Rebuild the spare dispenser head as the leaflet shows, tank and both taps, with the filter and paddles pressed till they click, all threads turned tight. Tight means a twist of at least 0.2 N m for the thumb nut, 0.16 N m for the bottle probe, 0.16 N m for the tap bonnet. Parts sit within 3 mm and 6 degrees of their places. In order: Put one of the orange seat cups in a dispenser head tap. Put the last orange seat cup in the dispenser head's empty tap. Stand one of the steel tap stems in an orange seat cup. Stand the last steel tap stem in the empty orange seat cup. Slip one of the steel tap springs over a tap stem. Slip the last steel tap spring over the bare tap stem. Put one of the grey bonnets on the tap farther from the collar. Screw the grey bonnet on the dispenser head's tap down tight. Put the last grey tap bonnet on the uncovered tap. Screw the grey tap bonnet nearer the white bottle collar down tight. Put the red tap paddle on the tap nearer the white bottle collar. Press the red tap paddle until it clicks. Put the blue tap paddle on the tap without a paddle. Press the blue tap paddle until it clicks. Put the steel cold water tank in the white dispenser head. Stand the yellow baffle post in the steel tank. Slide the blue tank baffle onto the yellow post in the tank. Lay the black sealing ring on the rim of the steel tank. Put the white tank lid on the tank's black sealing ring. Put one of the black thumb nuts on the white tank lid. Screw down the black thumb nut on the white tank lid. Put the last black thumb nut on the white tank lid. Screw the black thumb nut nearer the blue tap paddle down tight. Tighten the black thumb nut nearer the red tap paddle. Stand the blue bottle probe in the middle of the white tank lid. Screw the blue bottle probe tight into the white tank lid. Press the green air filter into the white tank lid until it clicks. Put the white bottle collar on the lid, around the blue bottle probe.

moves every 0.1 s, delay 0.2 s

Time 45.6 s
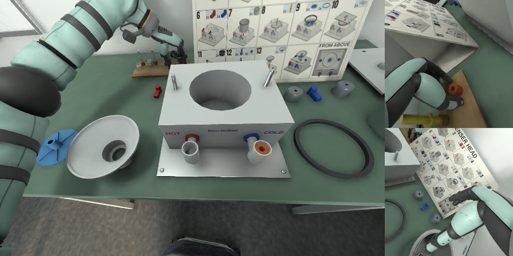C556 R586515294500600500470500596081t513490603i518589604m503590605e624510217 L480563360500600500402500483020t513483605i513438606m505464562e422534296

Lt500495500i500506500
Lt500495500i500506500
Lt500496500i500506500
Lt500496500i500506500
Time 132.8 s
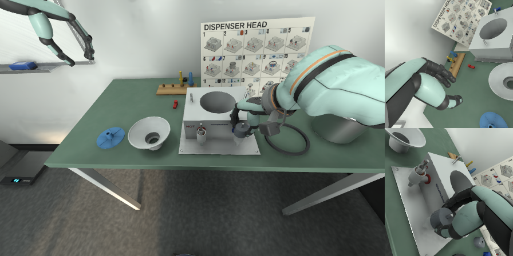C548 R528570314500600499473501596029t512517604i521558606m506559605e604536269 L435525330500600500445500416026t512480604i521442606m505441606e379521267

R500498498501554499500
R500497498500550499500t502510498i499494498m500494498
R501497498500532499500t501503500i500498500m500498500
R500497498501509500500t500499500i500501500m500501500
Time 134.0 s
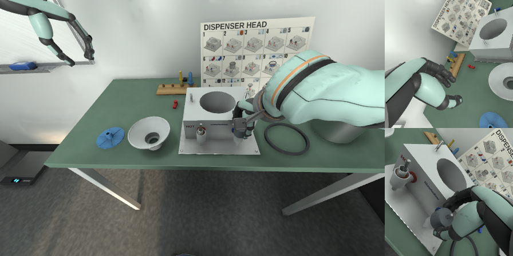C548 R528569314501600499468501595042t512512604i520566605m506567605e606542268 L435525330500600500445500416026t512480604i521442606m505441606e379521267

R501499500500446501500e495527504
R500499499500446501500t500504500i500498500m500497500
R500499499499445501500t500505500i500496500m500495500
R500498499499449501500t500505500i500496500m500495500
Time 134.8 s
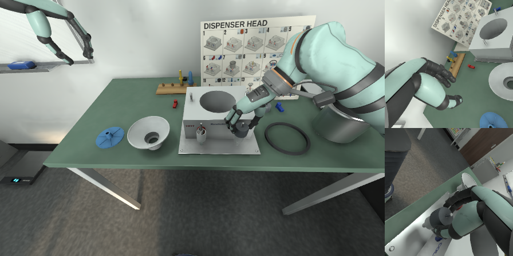C548 R528569314500600500401499486032t512516604i520561605m506560605e599553273 L435525329500600500445500416026t512480604i521442606m505441606e379521266

R501499498500552500500m499500500
R501499499501554500500t501505499i500501500m500497499
R501499499501554500500t501510499i499498500m500494498e508480494
R501498499500554501500t502515497i499495499m500492497
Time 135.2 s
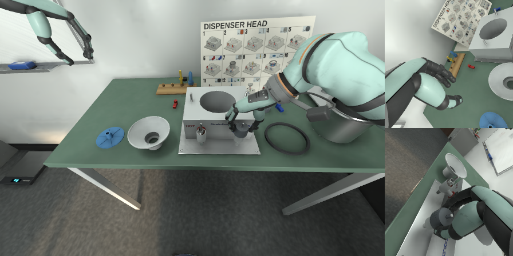C548 R528570314501600499411501546032t512515604i520559605m505560606e607549267 L435525329500600500445500416026t512480604i521442606m505442606e379521267

R501498499500554501500i499493499
R500498499501554500500m499491497
R500498499501554499500
R500497499501554499500
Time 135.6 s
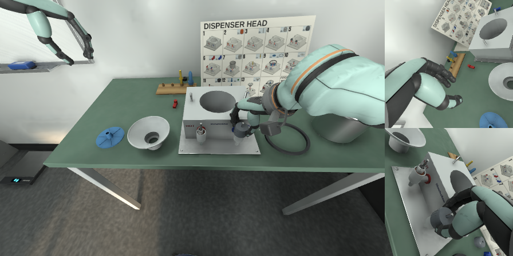C548 R528570314500600499473501596029t512518604i520560605m506559605e603535269 L435525329500600500445500416026t512480604i521442606m505441606e379521267

R500497499501554499500m500492498
R500497499501550499500
R500497499501532499500
hold
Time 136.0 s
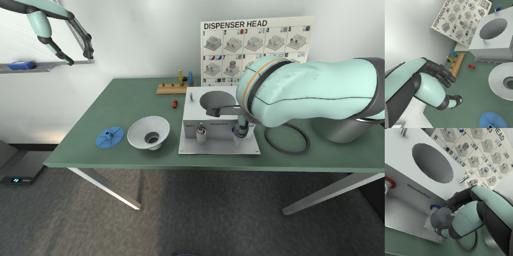C548 R528570314499600499551501586029t512518604i520559605m505559605e586515275 L435525329500600500445500416026t512480604i521442606m505441606e379521267

R501497499
hold
hold
R500497499500501500500
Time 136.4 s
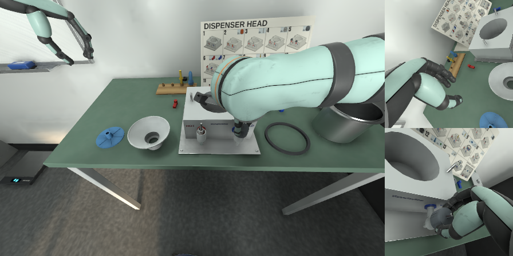C548 R528569314500600500566500575029t512518604i520559605m506559606e583512275 L435525329500600500445500416026t512480604i521442606m505442606e379521267

Rt501507499i500497499m500496499
R500497499500502500500t501500500i500499500m500499500
R500498499500489500500t500499500i500501500m500501500e511515502 Le501502503
R500498498500466500500t500499500i500502500m500502500
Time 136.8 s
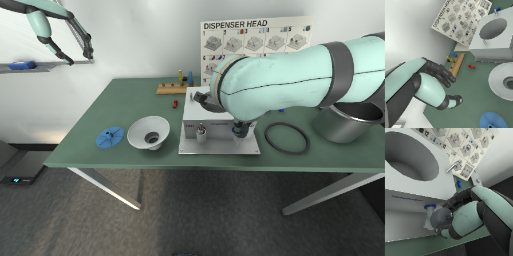C548 R528569314500600500567500575030t511517604i520560605m506560606e583512275 L435525329500600500445500416026t512480604i521442606m505441606e379521267

R501499498500451501500t500498500i500502500m500502499
R502499498500447501500t500497500i500503500m500502499
R502499499500446501500t501496500i500505500m500505499
R501499499500446501500e528548484
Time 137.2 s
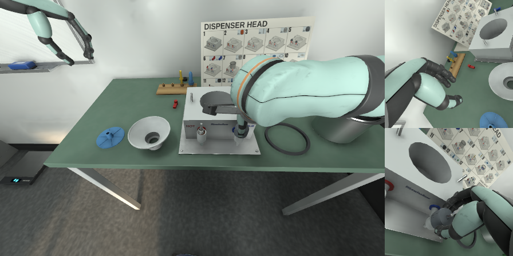C548 R528569314500600499519501598034t511515604i520562605m505562606e599529272 L435525330500600500445500416026t512480604i521442606m505441606e379521267

R501499499501446501500m500503500
R501500499500446501500
R500499500500445501500
R500499500500445501500
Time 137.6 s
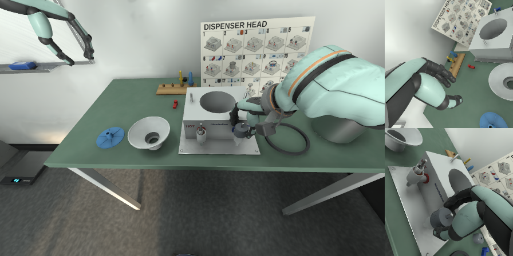C548 R528569314501600500441501581042t512512604i520566605m505567605e608546266 L435525330500600500445500416026t512480604i521442606m505441606e379522267

R500499499500446501500t500506500i500495500m500495500e481519514
R500499499499446501500
R499499499499459501500i500495500m500495500
R499499498500482500500t500504500i500495500m500495500
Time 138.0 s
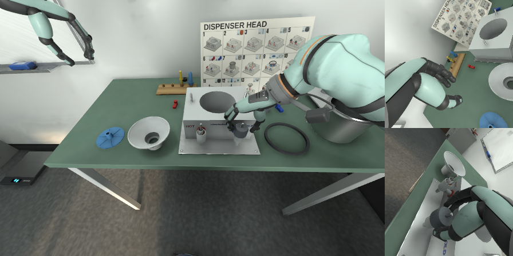C548 R528570314500600500401500510038t512514604i520564605m505565605e601554271 L435525330500600500445500416026t512480604i521442606m505441606e379522267

R500499498500509499500t500499500i500495500m500495500
R501499499500534499500i500497500m500495500
R501499498500549500500t501505499i499498499m500499499
R501499499501553500500t502511498i499496499m500497498e519491485
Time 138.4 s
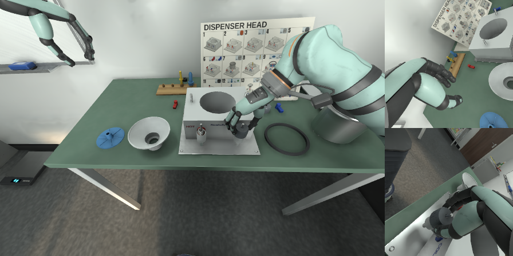C548 R528570314500600500400500499032t512516604i521560606m505560606e602553270 L435525330500600500445500416026t512480604i521442606m505441606e379522267

R501499499501553500500t502515497i499494498m500495497
R501498499500554501500
R500498499500554501500i499493499m500494499
R500498499501553500500
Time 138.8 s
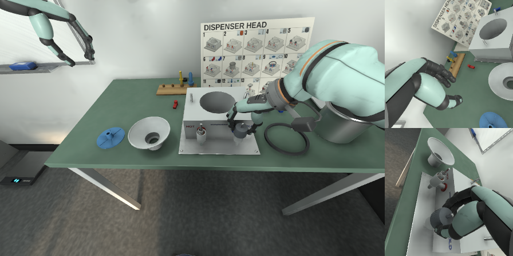C548 R528570314501600500430501571029t512518604i521560605m506560605e608545266 L435525330500600500445500416026t512480604i521442606m505441606e379522267

R500498499501553500500
R500498499500554500500
R500498499500554500500
R500498499500553499500
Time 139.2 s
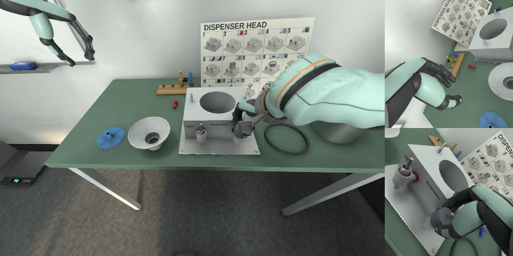C548 R528570314500600500503500600029t512518604i521559605m506560605e598528272 L435525330500600500445500416026t512480604i521442606m505441606e379522267

R500497499500542499500t501507499i499497499m500497499
R500497499500522499500t501500500i500501500m500499500e478484504
R501498498500494500500t501499500m500501500
R500498498499467500500t501499500i500502500m500502500
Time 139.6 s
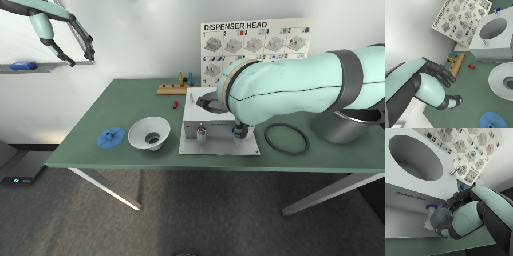C548 R528570314500600501565500576030t511517604i521559605m506560605e584513275 L435525330500600500445500416026t512480604i521442606m505441606e379522267

R500499498499451500500t500498500i500502500m500502500
R501499499500446501500t500497500i500503500m500502500e543556488
R501499499500446501500t500495500i500506500m500505500
R501499499500446500500t500497500i499505500
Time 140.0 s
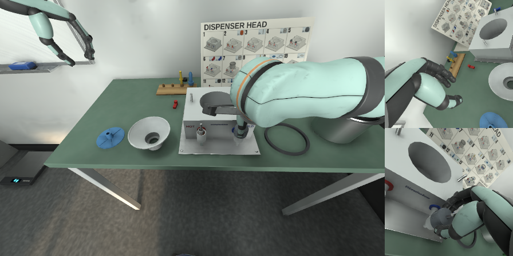C548 R528570314500600499519501598034t512515604i521562606m506563606e599530272 L436525330500600500445500416026t512480604i521442606m505441606e379522267

R501499499500445501500i499503500e520541486
R501499499500445501500m500501500
R501500499500446501500
R500499499500446502500
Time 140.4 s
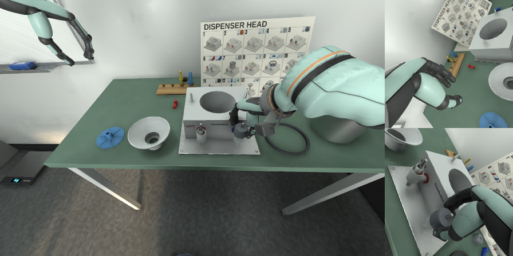C548 R528569314501600500440501580042t512512604i520567606m506567606e608546266 L435525330500600500445500416026t512480604i521442606m505441606e379521267

R499499499499446501500t501505501i500495500m500494500e481519514
R499499499499446501500
R499499499500458501500t501505500i500495500m500494500
R499498499500481500500t500505500i500494500m500494500
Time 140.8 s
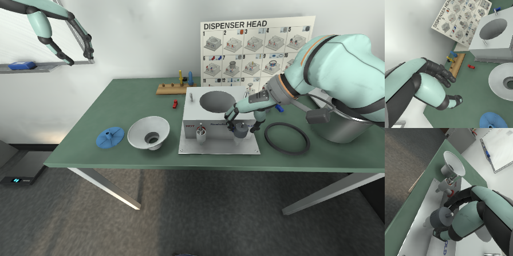C548 R528570314501600500401501511038t512514605i520565606m506564606e601554271 L435525330500600500445500416026t512480604i521442606m505441606e379521267

R500499498499509499500t500501500i500494500m500494500
R501499498500535500500i500497500m500499500
R501499498500549500500t501506498i500498499m500497498
R502499499500553500500t502512498i499497499m499495498e518490486
